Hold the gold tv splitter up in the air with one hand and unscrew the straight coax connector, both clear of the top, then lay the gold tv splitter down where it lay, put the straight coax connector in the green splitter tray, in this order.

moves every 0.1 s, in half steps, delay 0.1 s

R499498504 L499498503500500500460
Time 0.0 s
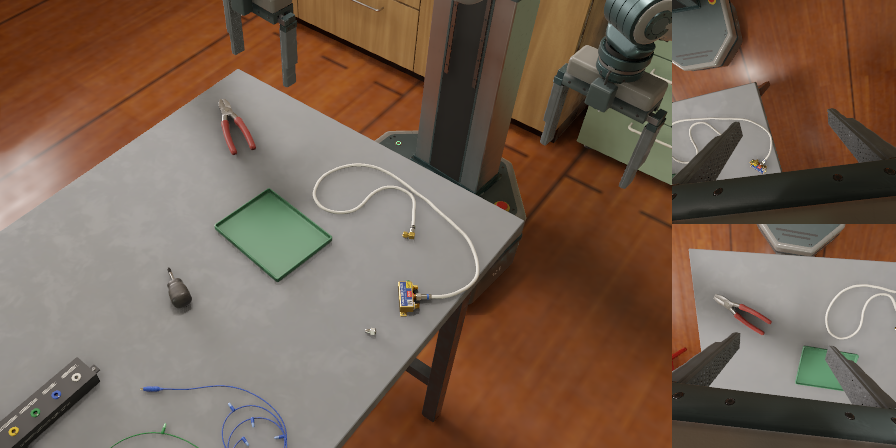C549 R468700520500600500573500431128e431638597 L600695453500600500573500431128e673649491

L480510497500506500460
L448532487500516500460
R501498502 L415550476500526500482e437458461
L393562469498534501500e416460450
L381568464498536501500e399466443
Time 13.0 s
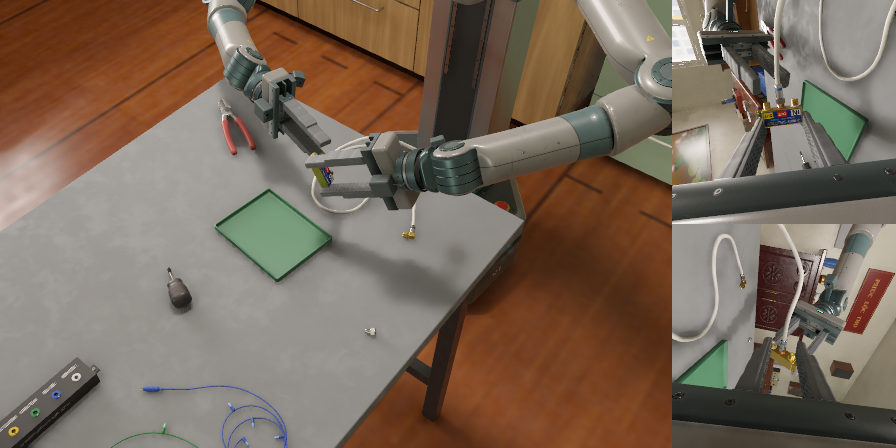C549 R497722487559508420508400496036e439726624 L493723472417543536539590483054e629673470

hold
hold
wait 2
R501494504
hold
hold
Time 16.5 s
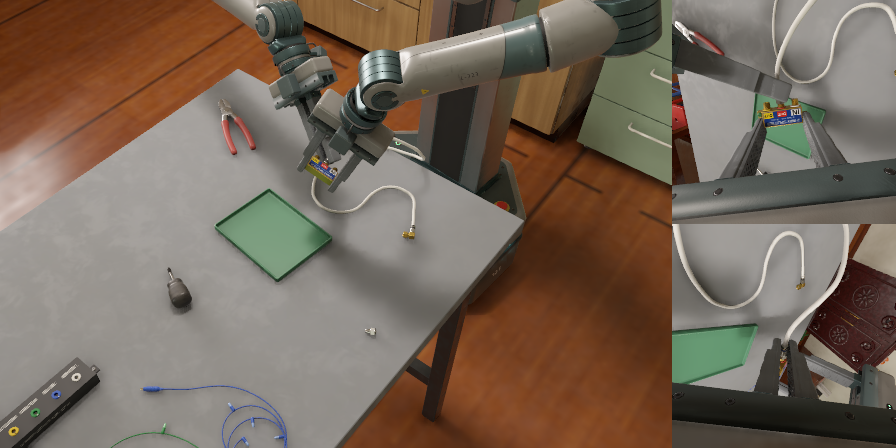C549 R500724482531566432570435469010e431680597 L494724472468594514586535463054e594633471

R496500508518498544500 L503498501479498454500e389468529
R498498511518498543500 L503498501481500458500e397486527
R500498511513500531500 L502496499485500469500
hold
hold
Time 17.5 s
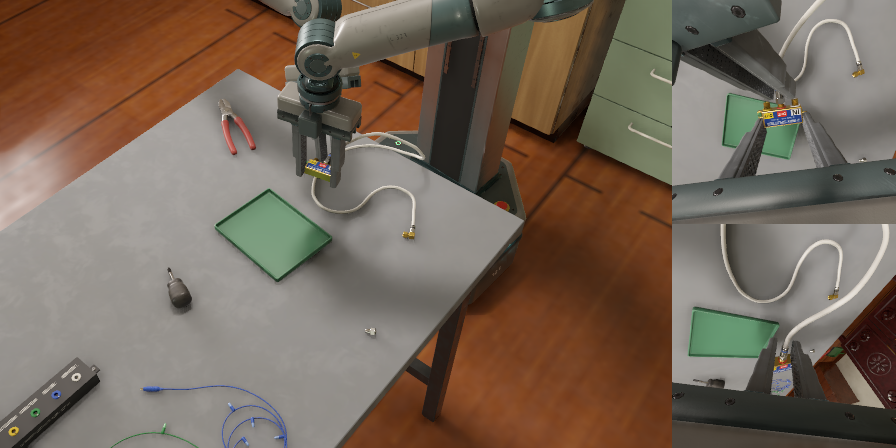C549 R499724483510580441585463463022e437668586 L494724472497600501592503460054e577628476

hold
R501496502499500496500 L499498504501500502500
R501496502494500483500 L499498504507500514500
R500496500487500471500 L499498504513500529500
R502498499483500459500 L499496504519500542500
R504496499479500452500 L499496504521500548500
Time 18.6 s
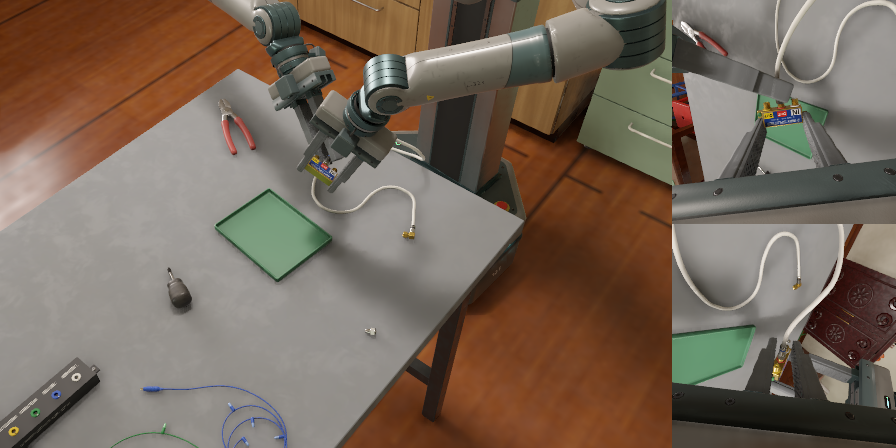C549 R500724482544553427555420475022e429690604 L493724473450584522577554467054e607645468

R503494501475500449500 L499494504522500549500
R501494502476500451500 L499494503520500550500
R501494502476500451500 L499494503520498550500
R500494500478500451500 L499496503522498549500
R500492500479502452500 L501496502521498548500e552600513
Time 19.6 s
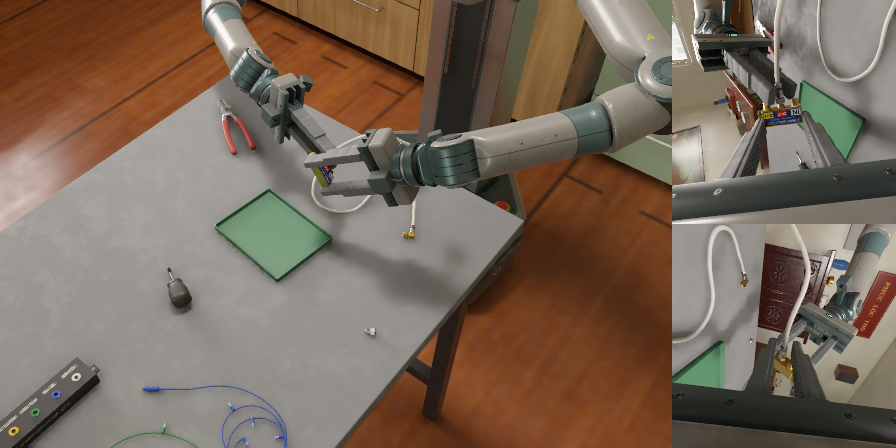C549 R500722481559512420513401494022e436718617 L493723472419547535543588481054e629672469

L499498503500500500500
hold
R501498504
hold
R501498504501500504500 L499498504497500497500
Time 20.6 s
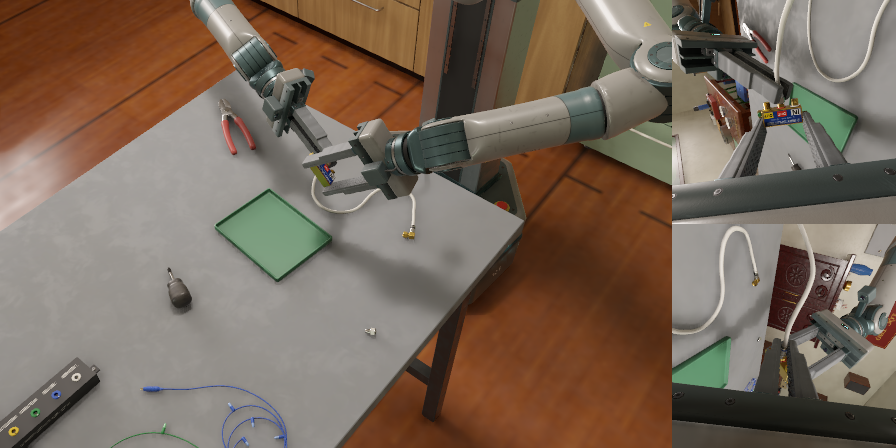C549 R500723482555529422531406486011e428698612 L493723473430564531559577474054e622661468

R499500503522498549500 L503498501477498449500
R499500503520498550500 L502498499478498451500
R499500503520498550500 L504498499478498451500
R499500503520500550500 L504498499478498451500
R499500503520500550500 L504498499478500451500
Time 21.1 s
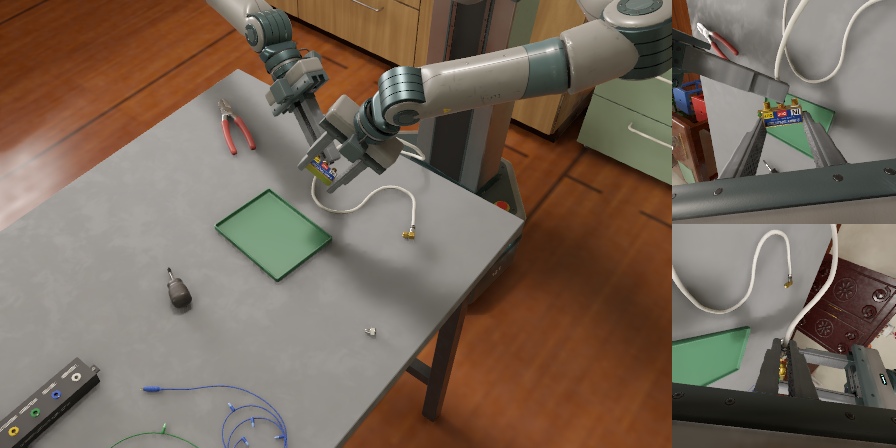C549 R500724482537560429563428472011e428682602 L494724473459590518582545464054e605642468

R497500503520500550500 L504498499478500451500e383432523
R495500504520498548500 L502496499478498451500
R496498508520498548500 L502496499478498451500
R498498511519498546500 L502496499479498452500
R500498511514500533500 L502496499483500466500
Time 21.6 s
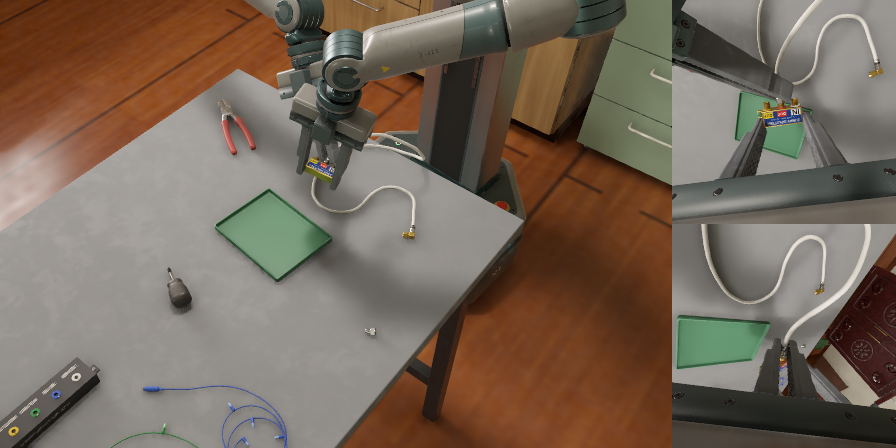C549 R499724482514578439583457464011e434665589 L494724473492600504592509461054e583630473

hold
hold
L501496497
hold
hold
R500498506500498500512
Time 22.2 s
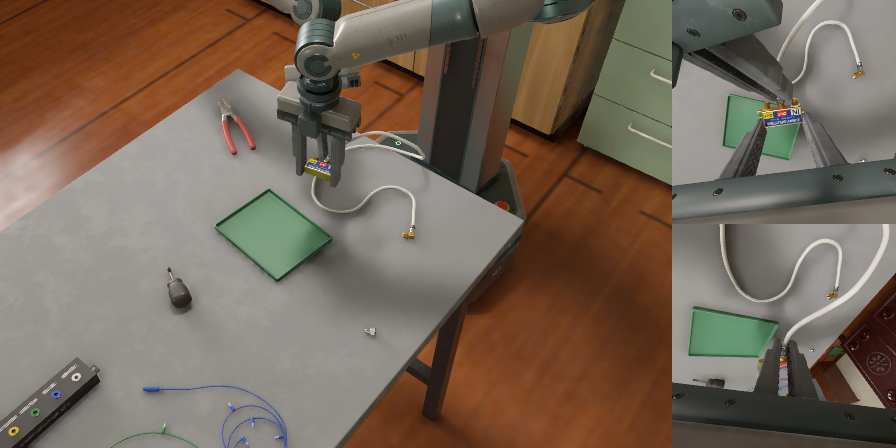C549 R499724482510580441585462463011e437662586 L494724473497600502592503461054e577628476

hold
hold
R501498504500500500500
R503498501497500491500 L499498504503500509500
R504498501492500477500 L499498504511500524500
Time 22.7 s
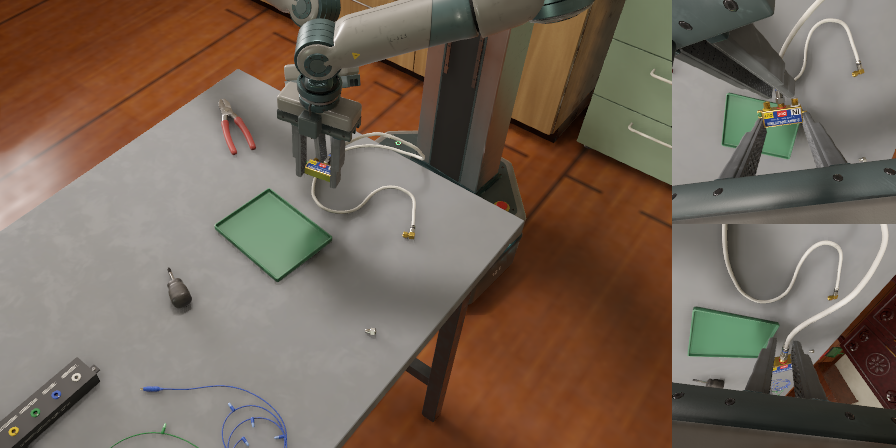C549 R499724483511580441585462464023e436662586 L494723472496600501592504460054e577628475

R504498499484500463500 L499498504516500537500
R502496499480500456500 L499498503521500546500e601544468
R502496499479500452500 L499496503521500548500
R502494499478500451500 L497494503522500549500
R503494501477500449500e476582562 L498496505522500549500
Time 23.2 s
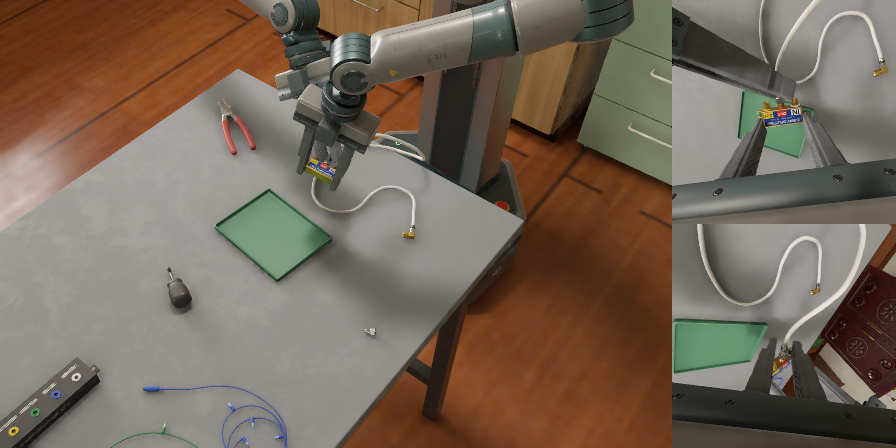C549 R500724482532567432570436470023e430676597 L494724472468594514586534463054e597636470

R503494501477500449500 L498496505522500549500
R503494501478500451500 L499496504522500549500
R503494501478500451500 L499496504522500549500
R501494502478500451500 L499496503520500550500
R503492501477500449500 L499496503520498550500
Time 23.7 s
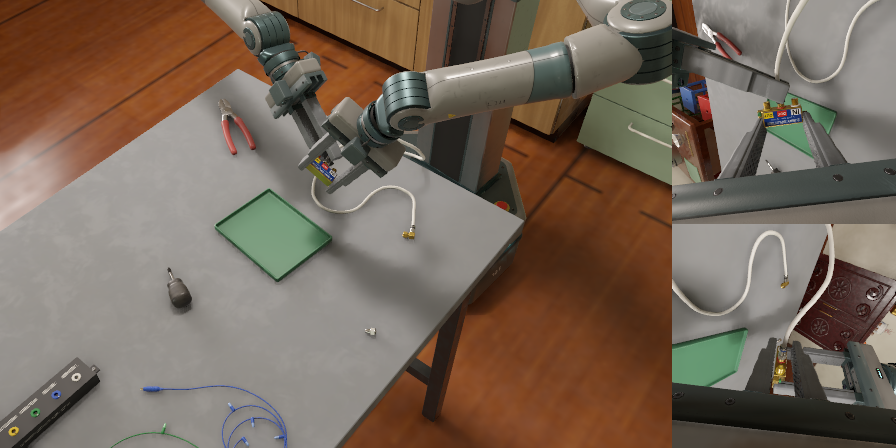C549 R501723482551542425544412481023e427690608 L493723473440575527569566470054e616653467

R500492500478502451500e526616544 L499494503520498550500
R500492500478502451500e552658545 L499494503522498549500
R499494503481502458500e564662543 L501494502518500543500
L502496499512500528500
hold
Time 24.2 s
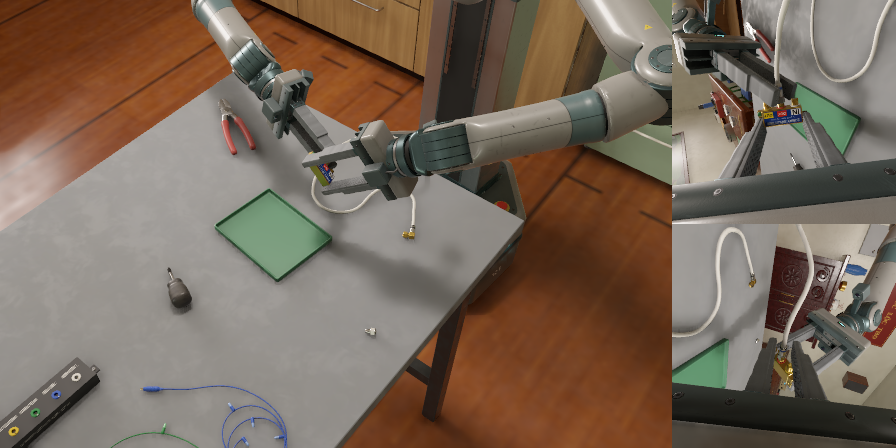C549 R501723481559516421516402492023e434714616 L493723473421551534547586480054e628671469

L499496503502500506500
R499498504497500499478
L499498504
hold
hold
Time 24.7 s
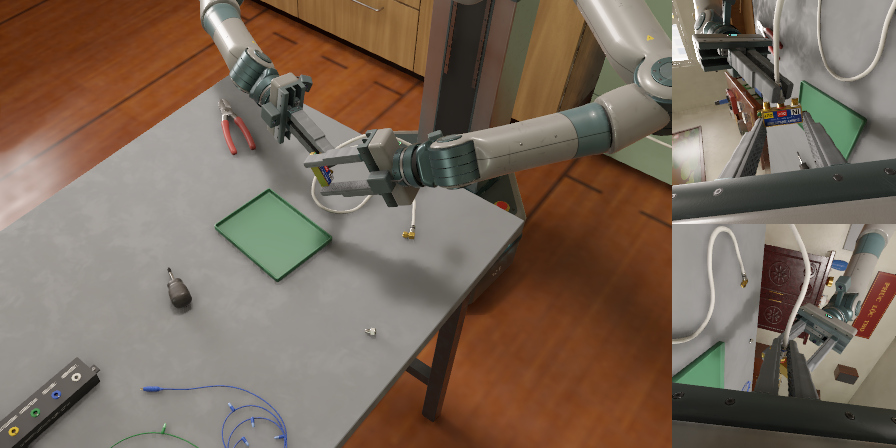C549 R501723482559512420513401494010e435717617 L493723472419547535543588481054e628673470

R503496501502500506500 L499498504497500492500
R503498501509500520500e463418475 L499498504491500480500
R501500504515500535500e450378463 L499498504485500465500
R499500504521500546500e455368457 L499498504480500456500
R499500504522498549500 L501500504478498451500e424390489
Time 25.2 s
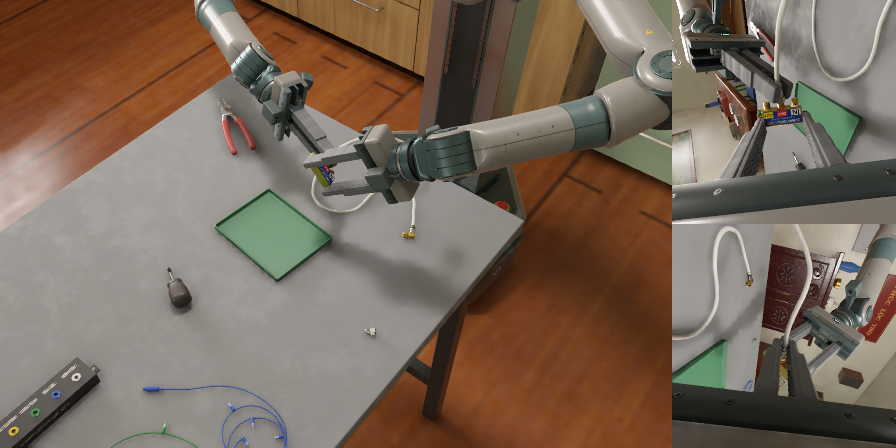C549 R501723482556526421527404488010e429702613 L493723473427561532555580476054e624663468

R499500503522498549500 L501498502478498451500
R499500503520500550500 L502500499478498451500
R499500503520500550500 L504500499478500451500
R498500501520500550500 L504500499478500451500
R496500501520498550500 L504498499477498449500
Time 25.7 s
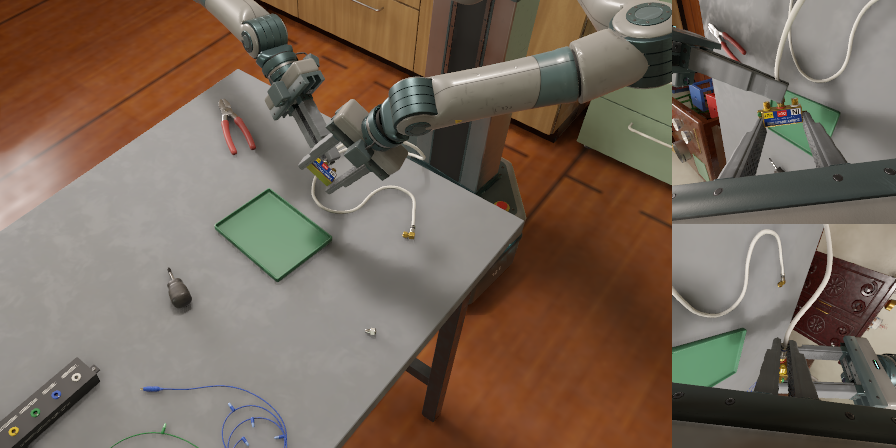C549 R500724482543552427555420476010e428686604 L493723473449583522576555466054e608644468

R497500503520498550500 L504498499477498449500e384426521
R495500504520498548500 L503498501478498451500
R496498506520498548500 L502496499478498451500
R497498510520500548500 L503496501478500451500
R499498509518500543500 L504496499481500458500
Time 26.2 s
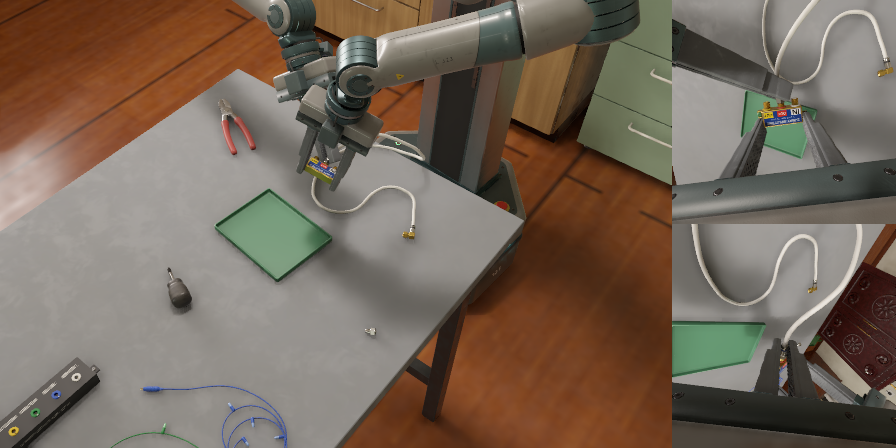C549 R500724482520575437580450465010e433670591 L494724472485599507591517461054e585631473

R499498509 L502496499486500473500
R501498508505498513500
hold
hold
hold
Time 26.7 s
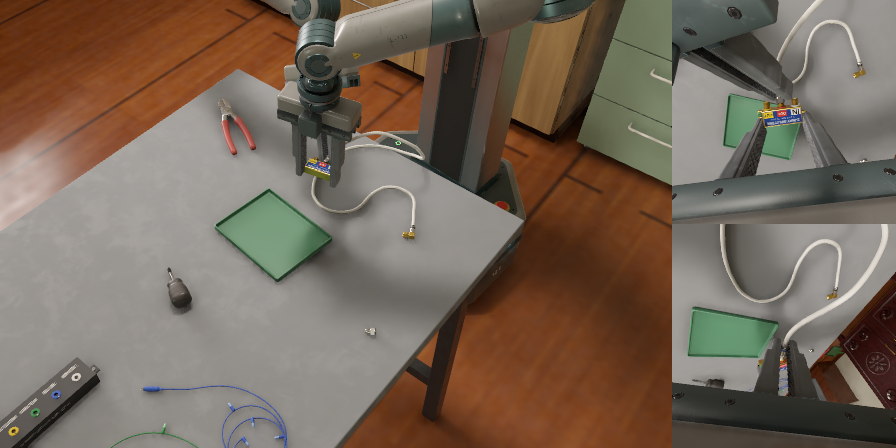C549 R499724483510580441585462463010e437664586 L494723473497600502592504461054e577628476

R502498506500500500512
hold
hold
R501498504
R501498502497500492500 L499498504503500508500
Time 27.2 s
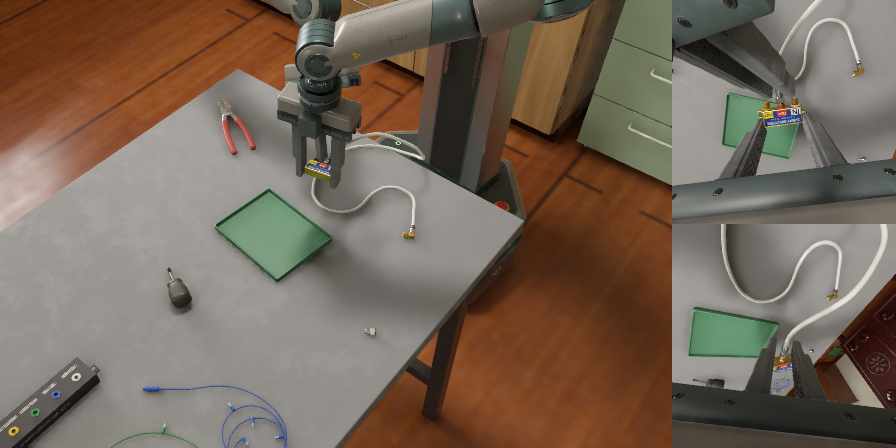C549 R499724483510580441585462463022e437664586 L494723472497600501592503460054e577628476

R503498501493500479500 L499498504509500520500
R502498499485500465500 L499498504515500535500e577530472
R502496499482500456500 L499496504520500544500
R502496499479500452500 L499496504522500549500
R502494499478500451500 L499496504522500549500
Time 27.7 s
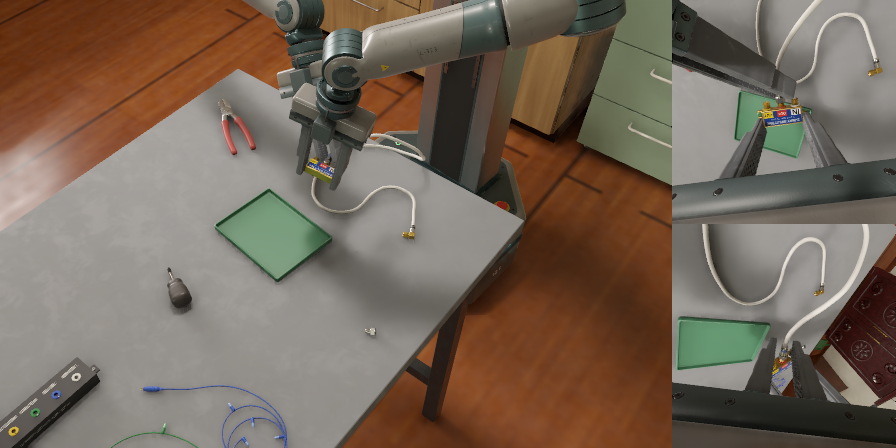C549 R500724482529569433573439468022e431674595 L494724472472595512587530462054e592633471

R502496499478500451500 L497496503522500549500
R502494499477500449500 L497496503522500549500
R503494501477500449500e488574555 L497496503522500549500e594580489
R503494501477500449500 L499496504523500551500
R503492501476500451500 L499496504521500552500
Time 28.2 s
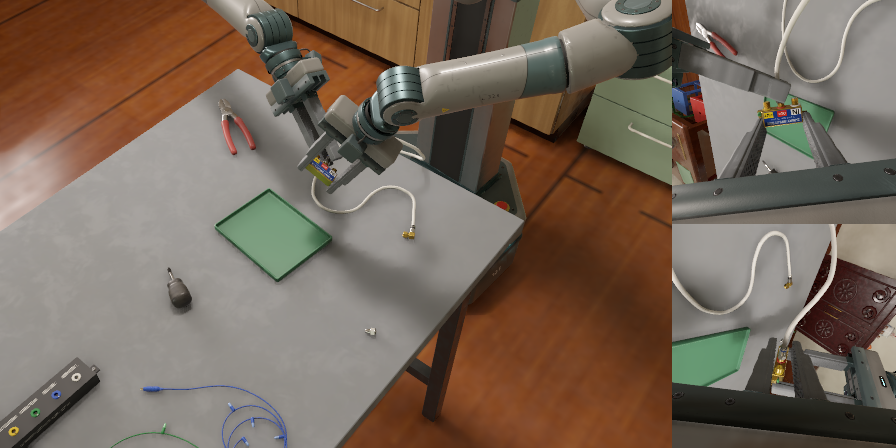C549 R501724482549545425547414479022e427690607 L493723473442578525571563469054e612648467

R503492501476500451500 L499496503522498549500
R501494502478502451500 L499494503522498549500
R500494500478502451500 L499494503522498549500
R499494503481502458500 L500494500518500543500
R499494504485500471500 L502496499511498530500
